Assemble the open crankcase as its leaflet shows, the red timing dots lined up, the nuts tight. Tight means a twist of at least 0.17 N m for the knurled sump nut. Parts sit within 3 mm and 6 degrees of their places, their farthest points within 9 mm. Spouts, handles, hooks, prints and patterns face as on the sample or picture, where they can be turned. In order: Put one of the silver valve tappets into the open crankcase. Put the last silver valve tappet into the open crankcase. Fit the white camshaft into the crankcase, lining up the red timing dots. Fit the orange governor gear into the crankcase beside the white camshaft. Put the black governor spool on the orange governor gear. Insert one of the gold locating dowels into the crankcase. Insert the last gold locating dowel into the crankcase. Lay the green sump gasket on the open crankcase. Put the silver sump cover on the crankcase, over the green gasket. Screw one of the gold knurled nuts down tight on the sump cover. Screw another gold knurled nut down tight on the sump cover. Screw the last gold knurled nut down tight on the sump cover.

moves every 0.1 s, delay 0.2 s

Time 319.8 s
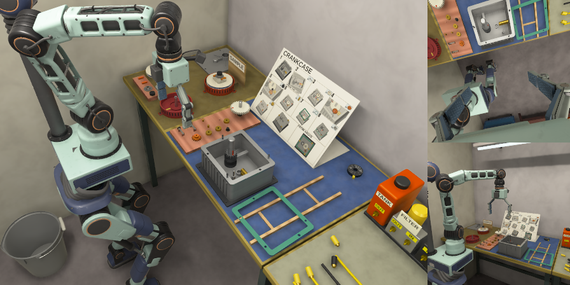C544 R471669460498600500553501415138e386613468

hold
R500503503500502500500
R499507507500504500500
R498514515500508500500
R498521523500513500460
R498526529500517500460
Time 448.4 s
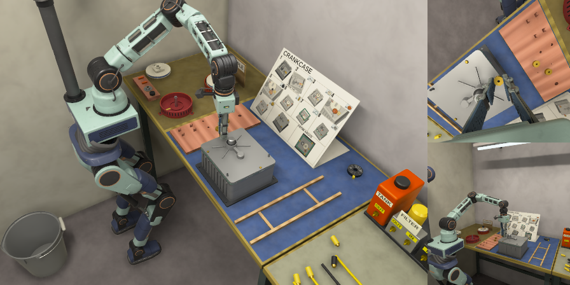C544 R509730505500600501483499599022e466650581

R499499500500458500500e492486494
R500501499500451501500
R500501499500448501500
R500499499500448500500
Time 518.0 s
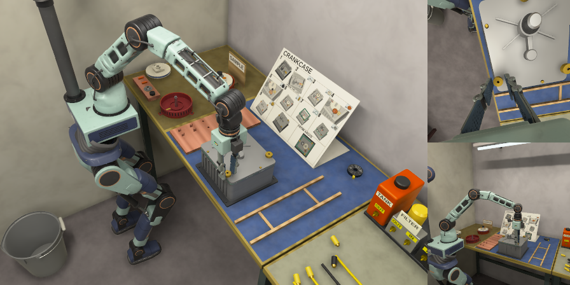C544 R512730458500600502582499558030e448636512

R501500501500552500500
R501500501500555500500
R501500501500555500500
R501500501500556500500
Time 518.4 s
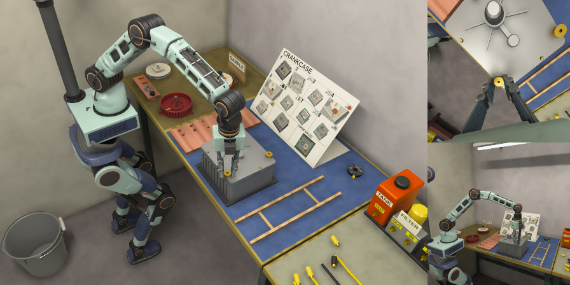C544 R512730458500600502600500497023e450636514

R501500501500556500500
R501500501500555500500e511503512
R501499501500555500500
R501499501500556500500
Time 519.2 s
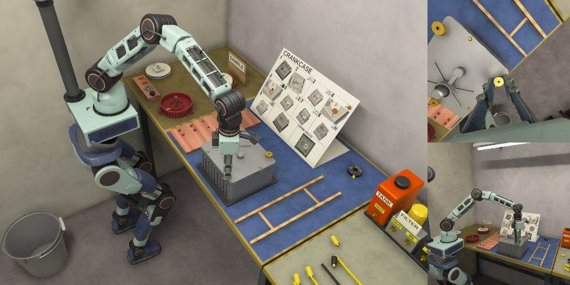C544 R512731458500600501488501401023e457638523

R501499501500556500500
R501499501500556500500e510507510
R501499501500555499500
R501499501500555499500
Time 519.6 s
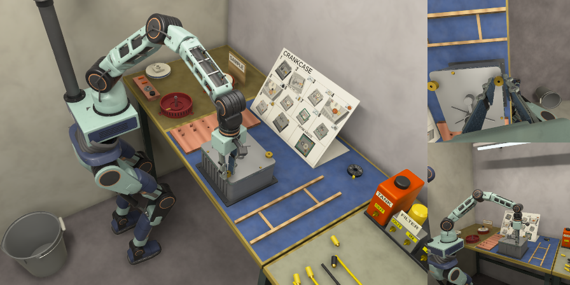C544 R512731458500600501419501442023e461641526

R501499501500555500500
R501498501500555499500e510509509
R501498501500555499500
R501498501500555499500
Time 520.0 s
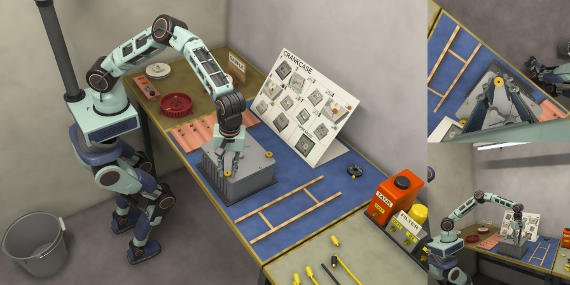C544 R512731458500600502402499521023e465644529

R501498501500556499500
R501498501500556500500
R501498502500555500500
R501498502500547499500e507509508
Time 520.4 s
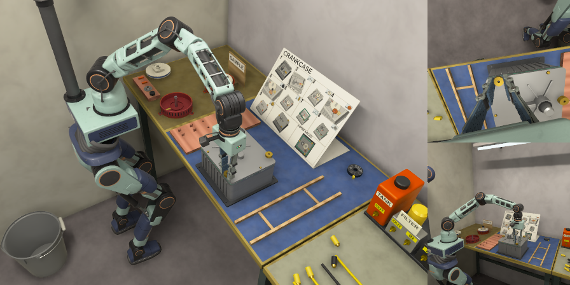C544 R512731458500600502449498586023e469648532

R501498502500538500500
R501498502499523500500
R500498501499510500500
hold
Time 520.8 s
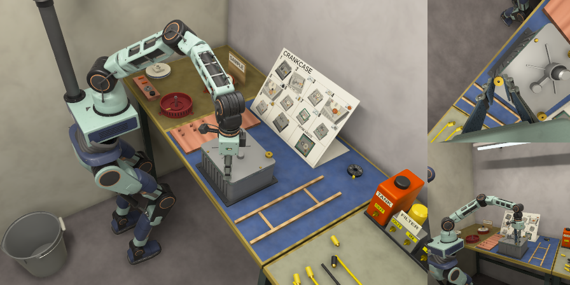C544 R512731458500600502509498600023e472652535

hold
R500498502500501500512
hold
hold
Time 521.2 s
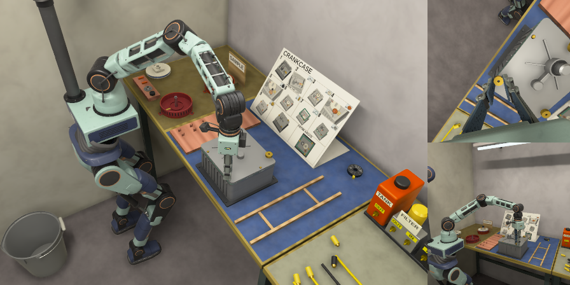C544 R512731458500600501513499599023e472653535

R499500499
hold
hold
hold
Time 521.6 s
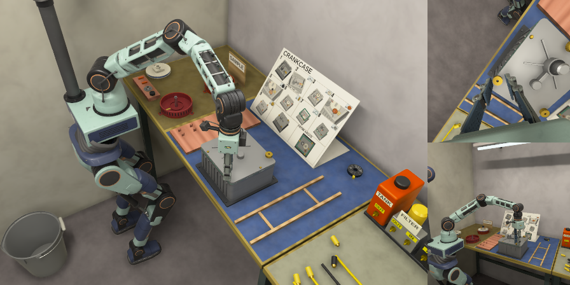C544 R512730459500600501513499599035e472652536

R500497500
R500491500
R499480500
R499471500
R500462500
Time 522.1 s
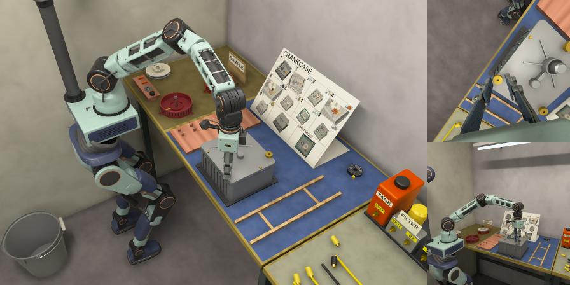C544 R512728459500600501513499599035e472652535

R500460500
R500468500
R500479500501500500500
R500490500
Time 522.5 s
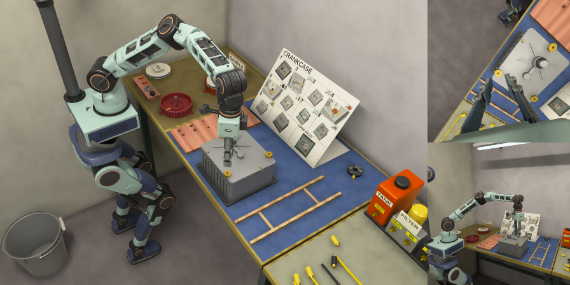C544 R512712458500600501513499599035e469647534

R500497500
hold
hold
hold
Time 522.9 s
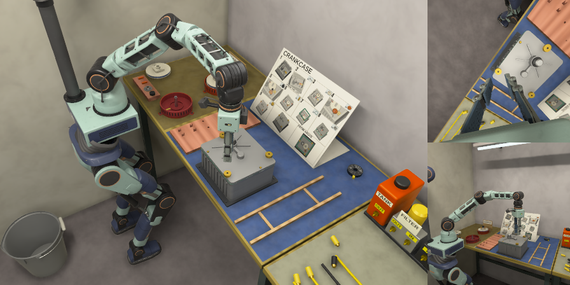C544 R512708458500600502513498599035e467646532

hold
hold
hold
hold
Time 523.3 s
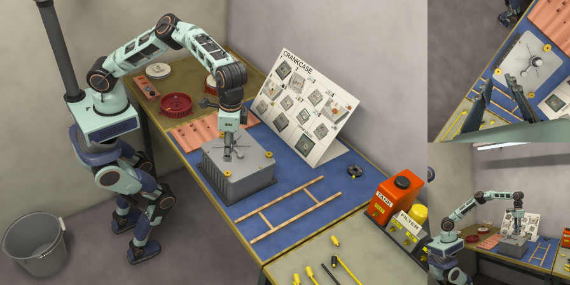C544 R512708458500600502513498599035e467646532

hold
hold
hold
hold
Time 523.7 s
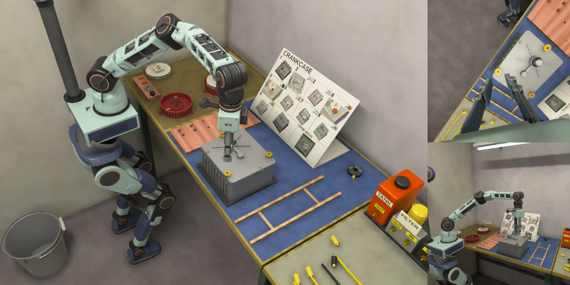C544 R512708458500600502513498599035e467646532

done
